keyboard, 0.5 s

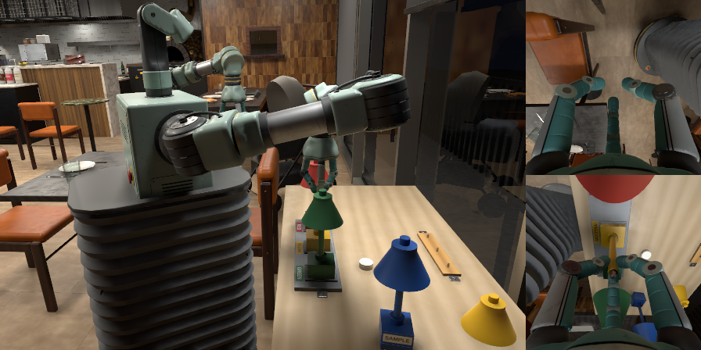R 143 366 949, 0 100 0, 83 0 -56, 8, tips 0 -14 146, 11 6 145, -9 5 145. L -112 270 1396, 0 100 0, 40 0 -92, 29, tips 0 23 146, 20 -11 146, -19 -11 146. Base. Camera 559, -1 32 95, 100 3 0

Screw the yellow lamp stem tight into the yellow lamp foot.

R> e60 x8 L> x1
